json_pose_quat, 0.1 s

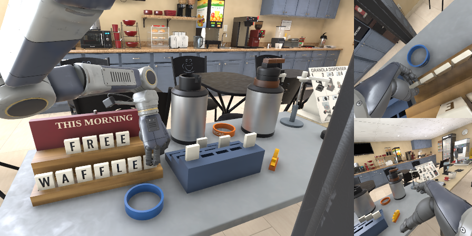R 299 -304 1049, 52 62 -58, 85 -45 28, 96, tips 15 -12 123, 21 106 124, 4 106 125, -13 107 122, -28 104 102. L 370 263 816, 23 7 -97, 81 53 24, 10, tips 15 -33 125, 24 -57 126, 6 -58 124, -10 -43 56, -22 -42 50. Base. Camera -141 107 1173, 91 14 -39, 16 -99 2
{"right": {"position": [0.299, -0.304, 1.049], "rotation": [0.117, -0.728, -0.510, -0.443], "gripper": 0.096, "thumb": [0.015, -0.012, 0.123], "index": [0.021, 0.106, 0.124], "middle": [0.004, 0.106, 0.125], "ring": [-0.013, 0.107, 0.122], "little": [-0.028, 0.104, 0.102]}, "left": {"position": [0.370, 0.263, 0.816], "rotation": [0.085, 0.476, 0.871, 0.089], "gripper": 0.010, "thumb": [0.015, -0.033, 0.125], "index": [0.024, -0.057, 0.126], "middle": [0.006, -0.058, 0.124], "ring": [-0.010, -0.043, 0.056], "little": [-0.022, -0.042, 0.050]}, "base": [0.000, 0.000, 0.000]}

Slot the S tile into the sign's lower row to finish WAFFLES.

{"right": {"position": [0.298, -0.304, 1.049]}, "left": {"position": [0.368, 0.262, 0.821], "rotation": [0.111, 0.473, 0.864, 0.132], "gripper": 0.015, "thumb": [0.016, -0.030, 0.125], "index": [0.024, -0.061, 0.126], "middle": [0.006, -0.062, 0.124], "ring": [-0.010, -0.042, 0.056], "little": [-0.021, -0.041, 0.051]}}
